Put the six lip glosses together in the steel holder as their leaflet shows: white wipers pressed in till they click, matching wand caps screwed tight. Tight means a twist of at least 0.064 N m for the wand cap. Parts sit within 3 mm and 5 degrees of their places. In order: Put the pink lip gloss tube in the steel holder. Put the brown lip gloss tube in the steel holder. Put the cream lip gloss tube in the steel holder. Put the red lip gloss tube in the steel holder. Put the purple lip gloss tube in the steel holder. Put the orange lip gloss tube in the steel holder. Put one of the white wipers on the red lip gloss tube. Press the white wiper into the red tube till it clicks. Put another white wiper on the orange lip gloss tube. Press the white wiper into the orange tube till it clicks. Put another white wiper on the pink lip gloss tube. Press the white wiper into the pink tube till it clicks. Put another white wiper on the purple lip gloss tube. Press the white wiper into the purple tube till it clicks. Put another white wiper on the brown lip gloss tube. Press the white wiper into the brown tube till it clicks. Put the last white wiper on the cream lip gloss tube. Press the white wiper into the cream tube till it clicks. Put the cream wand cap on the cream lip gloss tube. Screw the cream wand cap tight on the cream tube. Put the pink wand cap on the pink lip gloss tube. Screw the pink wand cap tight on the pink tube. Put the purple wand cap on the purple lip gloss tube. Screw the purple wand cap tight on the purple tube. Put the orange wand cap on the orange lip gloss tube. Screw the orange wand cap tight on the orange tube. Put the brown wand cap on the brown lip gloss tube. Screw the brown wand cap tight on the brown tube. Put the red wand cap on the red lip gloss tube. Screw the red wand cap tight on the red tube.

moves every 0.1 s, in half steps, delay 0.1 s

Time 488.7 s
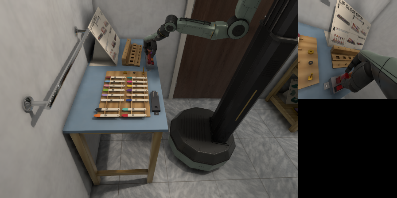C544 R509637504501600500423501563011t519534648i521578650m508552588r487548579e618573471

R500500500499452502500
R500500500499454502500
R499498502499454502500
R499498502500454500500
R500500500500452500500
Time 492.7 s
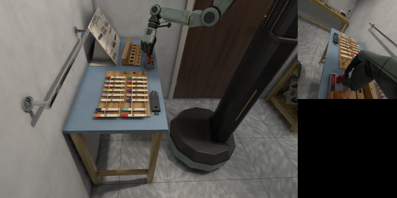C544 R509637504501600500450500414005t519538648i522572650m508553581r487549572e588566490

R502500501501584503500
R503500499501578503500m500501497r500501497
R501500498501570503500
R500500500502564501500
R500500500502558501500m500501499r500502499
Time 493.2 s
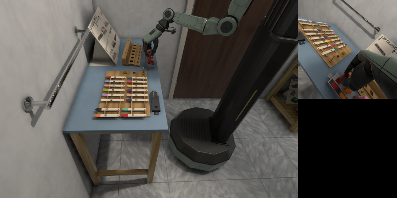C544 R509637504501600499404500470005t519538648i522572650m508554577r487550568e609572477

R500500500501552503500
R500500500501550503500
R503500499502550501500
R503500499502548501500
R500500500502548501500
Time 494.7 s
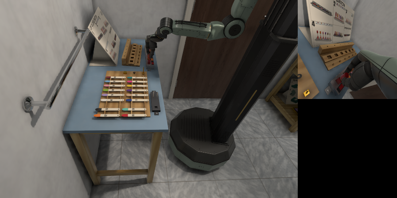C544 R509638504499600500463499593006t520539648i522572650m508555576r487552567e612573471

R498500499499576497500
R499502497499582497500
R501500498499586497500
R501500498499588497500
R498500499499588497500
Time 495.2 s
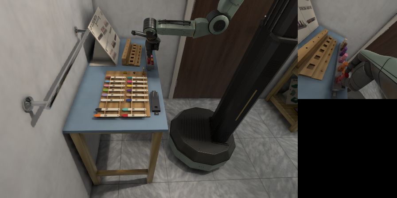C544 R510638504498600501539500592006t520539648i522572650m508555576r487552567e590569471

R498500499497578497500
R500498500496546498500
hold
hold
hold
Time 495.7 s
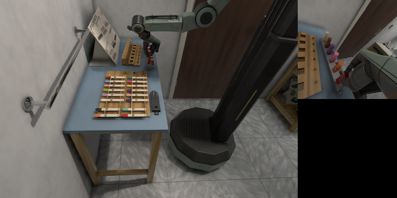C544 R510638504499600501575500566006t520539648i522572650m508555576r487552567e574562474

hold
hold
R500502500500498500500t502508498i500492497
R500502500500496500500t501502499i500498499
R500500500500496500500t500499500i500501500
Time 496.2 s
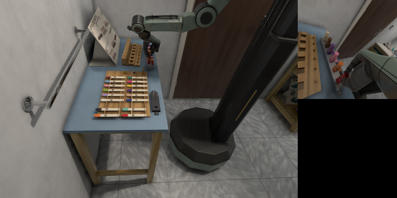C544 R510638504500600501574500567006t520538648i521572650m508555576r487552567e573562474

R500500500500490500500
R500500500500460500500t500499500i500501500
R500500500500430500500i500501500
R503500499500416500500t500498500i500502500
R502498501502410501500
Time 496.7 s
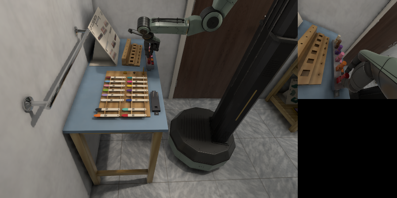C544 R509638504500600500544500590009t520536648i521575650m508555576r487552567e582566472

R500500500501412503500m500500501r500500501
R500500500501416503500i500502500m500501504r500498505
R499500502501420503500m500498508r500499506
R500500500499428502500i499501500m500498510r500499506
R500500500499436502500m500499505r500499506
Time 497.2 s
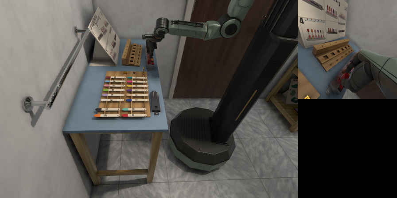C544 R509638504501600500466501594011t520535648i521577650m508553582r487551572e607572471

R500500500501438503500i499500500m500500503r500498505
R499498502501442503500m500500503r500498504
R499498502499448502500m500499504
R500500500499452502500m500500503r500500502
R498500499499454502500r500500501
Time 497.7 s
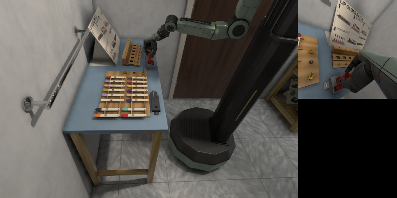C544 R509638504501600500422501562011t520535648i520578650m508552589r487548579e619573471

R500500500499454502500
R500500500499454502500
R500500500499454502500
R499500502499454502500
R499500502500454500500
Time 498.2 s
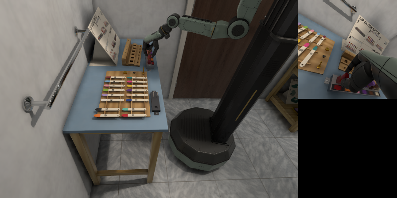C544 R509638504500600500402500522011t520535648i520578650m508552589r487548580e620573470

R500500500500452500500
R500500500500450500500
R500500500500448500500
R500500500499444497500
R500500500499438497500
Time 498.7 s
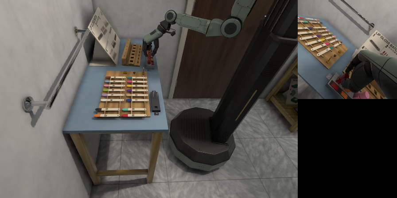C544 R509638503499600500404499474011t520535648i520578650m508552589r487548580e613573474

R497500501498434499500
R499500502500426500500
R500500500501420498500
R501500498499414497500
R501500498499410497500
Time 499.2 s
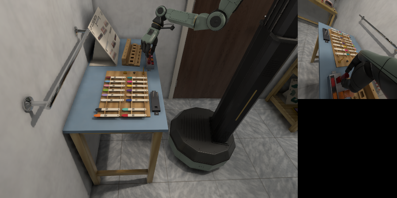C544 R509638503499600500444500417011t520535648i520578650m508552589r487548580e597569485

R498498499502406496500
R500498500502406496500
R501498498502406496500
R501498498502406496500
R501498498502406496500
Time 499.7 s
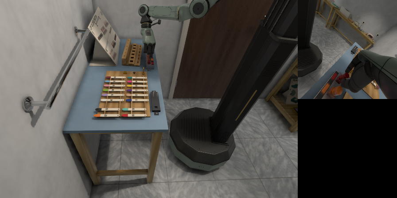C544 R509638503499600500530500405011t520535648i520578650m508552589r487548580e572558495

R503498499501406498500
R502498501501412498500
R502498501503446497500
hold
hold
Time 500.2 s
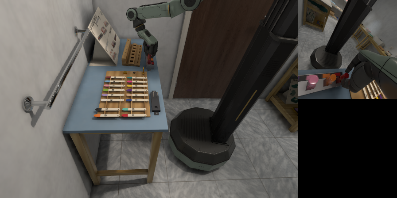C544 R509637503500600499584500445011t520535648i520578650m508552589r487548580e557549492

hold
R500502500i500497500
R498502499500504500500t500503501i501494500
R498502499500506500500i501494500
R500502500500512500500t500504501i501494500
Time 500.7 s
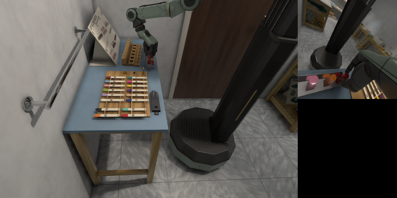C544 R509638503500600500583500444008t520536649i521574650m508553589r487548580e556548491

R502502501500544500500t499501500i500498500
R499502502500578500500t500506498i501493498m500500499r500500499
R499502502500592500500t502512496i502488496m500499496r500500496
R500502500499596502500t503516495i503485494
R502500501499596502500i502486495m500500496r500500496
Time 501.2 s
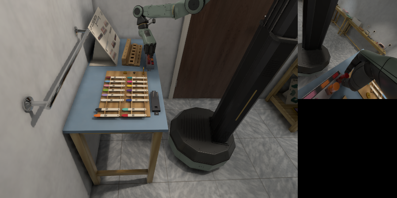C544 R509638503501600501536500407005t519537649i522571650m508552587r487549577e564553495

R502500501499596502500t502517496i502485495m500500496r500500497
R500500500499594502500m500500496r500500497
R500500500499592502500m500500496r500500497
R502502501499590502500t503515495i503484494m500500496r500501497
R502500501499586502500
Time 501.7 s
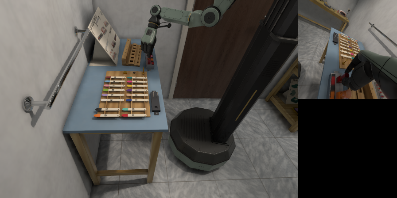C544 R509638503501600500449500414004t519539649i521572650m508552581r487549572e589567489

R500500500501584503500m500500497r500501497
R500500500501576503500
R503500499501568503500i501484495m500501498r500501498
R502500501502562501500
R500500500502558501500m500502498r500502499
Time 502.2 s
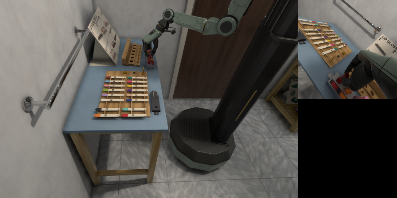C544 R509638504501600499405500470005t519538648i521571650m508553577r487550569e609572477

R500500500502554501500
R500500500502550501500
R503500499502548501500
R503500499502548501500
R500500500502546501500
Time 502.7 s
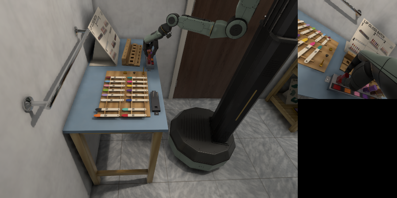C544 R509638504500600499402501519006t520538648i521571650m508554575r487552568e618573471

R500500500500546500500
R501500498500546500500
R501500498500546500500
R503500499500546500500
R500500500502550501500
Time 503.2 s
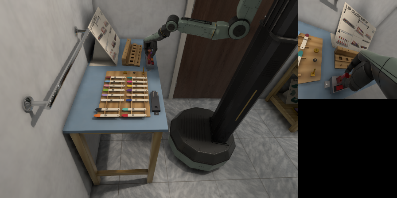C544 R509638504500600499420500560006t519538648i521571650m508554575r487552568e620573470

R500500500503552499500
R500500500501554498500
R498500499498556499500
R501500498498562499500
R501500498499568497500
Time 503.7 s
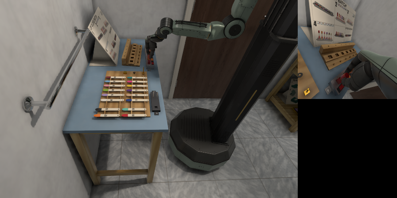C544 R509638504499600500461500592006t519538648i521571650m508554575r487552568e613573471

R499500497499574497500t504516496
R499500497499580497500
R501500498499584497500
R501500498499574497500
R501500498499562497500t508516495
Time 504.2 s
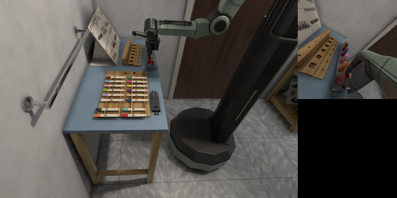C544 R509638504498600501533500594005t516538649i521571650m508554575r487552568e592569471

R501500498499548497500
R501500498499534497500
R498500499498520499500t510516496i502486495
hold
hold
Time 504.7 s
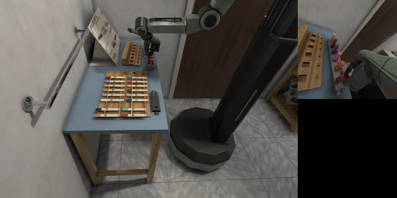C544 R510638503500600501563499578004t517539648i521570650m508554575r487552568e578564472

R497500501498510499500
R497500501498520499500
R497500501500522500500
R497500501500522500500
hold
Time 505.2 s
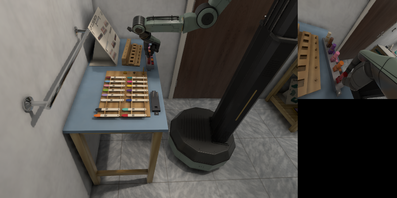C544 R510638503500600501572499569003t519540648i521570650m508554575r487552568e575563473

hold
hold
R499500502499504502500t504507498i501493498
R497500501499506502500t499500500i500500501
R497500501500506500500t500499500i500501500
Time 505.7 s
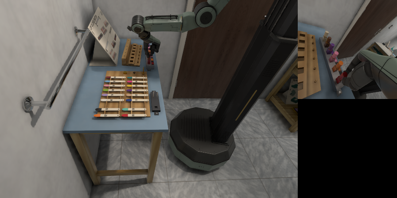C544 R510638503500600500576500565004t518540648i521570650m508554575r487552568e573562474

hold
R499498502500502500500t501499500i500500499
R500492500t501499500i500501500
R500480500500494500500t501495500i499505500m500500501r500500501
R500466500500486500500t502491500i499510499m500500502r500498505
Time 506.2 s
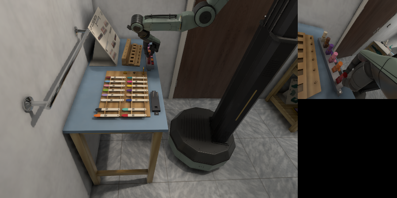C544 R509637503500600501577500564007t518537648i521573650m508554575r487552568e572561474

R500450500500472500500t501489500i498512499m500498508r500497508
R502440501500460500500t501489500i499512500m499498510r500497508
R503440499500452500500t500494500i499507500m499500507r500499506
R501448498501448498500m500500503r500500504
R500460500501456498500m500500503
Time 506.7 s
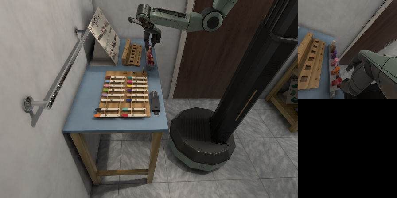C544 R509622503499600500551500586027t519524648i519588650m508553585r487549578e582566472

R502472501500466500500m500500503
R500486500502482501500
Rm500500502
Rm500500502
R500502500500500500500
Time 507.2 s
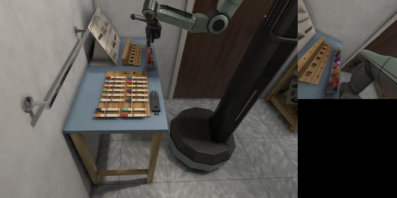C544 R509617503499600501533500595028t519524649i519589650m508552588r487549579e589569471

hold
hold
hold
hold
hold
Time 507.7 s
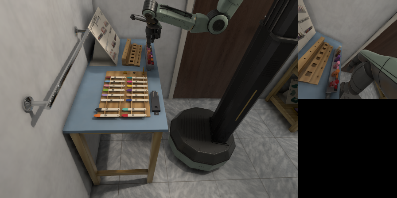C544 R510617504499600500533500595028t519524649i519589650m508552589r487549579e589569471

hold
hold
hold
hold
hold
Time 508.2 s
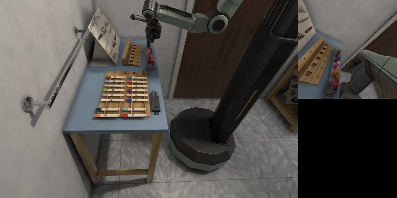C544 R509617503500600500533500595028t519524649i519589650m508552589r487549579e589569471

done
